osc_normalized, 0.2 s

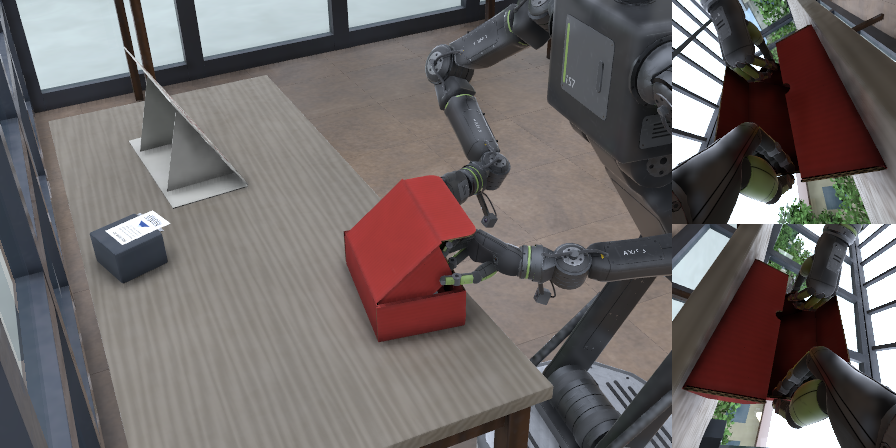R 402 -109 113, 97 -18 -16, 22 93 29, 0, tips 14 33 124, 21 45 124, 4 51 125, -12 60 120, -27 59 109. L 409 114 113, 97 19 -14, -23 93 -30, 0, tips 13 -34 123, 21 -46 124, 4 -54 125, -12 -60 120, -27 -59 109. Base. Camera 824 1212 975, -17 -83 -54, -97 25 -7

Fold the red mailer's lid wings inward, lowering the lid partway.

[-0.002, 0.000, -0.001, 0.000, 0.000, 0.000, 1.00, 0.000, 0.000, 0.000, 0.000, 0.000, 0.000, 0.000, 0.000, 0.000, 0.000, 0.000, 0.000, 0.000, 0.000, 0.000, -0.001, 0.006, -0.002, 0.000, 0.000, 0.000, 1.00, 0.000, 0.000, 0.000, 0.000, 0.000, 0.000, 0.000, 0.000, 0.000, 0.000, 0.000, 0.000, 0.000, 0.000, 0.000, 0.000, 0.000, 0.000]
